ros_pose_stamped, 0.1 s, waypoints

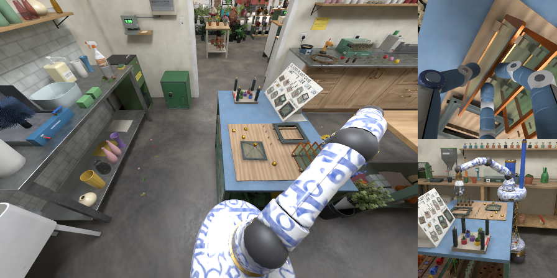R 446 -479 1008, -1 -3 -100, -2 100 -3, 21, tips 0 -19 147, 16 9 146, -16 9 146. Base. Head 0 49. Camera 18 151 1605, 66 0 -75, 0 -100 0
pose: {position: {x: 0.4456, y: -0.4792, z: 1.0079}, orientation: {x: 0.011, y: -1.000, z: 0.014, w: 0.004}}
gripper: {position: 0.0215}
thumb: {thumb_x: 0.0000, thumb_y: -0.0189, thumb_z: 0.1469}
index: {index_x: 0.0162, index_y: 0.0094, index_z: 0.1464}
middle: {middle_x: -0.0161, middle_y: 0.0092, middle_z: 0.1465}
base: {forward: 0.0000, left: 0.0000, turn_left: 0.000}
head: {pan: 0.000, tilt: 0.849}

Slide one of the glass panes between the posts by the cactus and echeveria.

pose: {position: {x: 0.4459, y: -0.4796, z: 0.9985}, orientation: {x: 0.006, y: -1.000, z: 0.016, w: 0.003}}
gripper: {position: 0.0218}
index: {index_x: 0.0165, index_y: 0.0095, index_z: 0.1465}
middle: {middle_x: -0.0164, middle_y: 0.0094, middle_z: 0.1466}
base: {forward: 0.0003, left: -0.0008, turn_left: 0.000}
head: {pan: -0.002, tilt: 0.849}
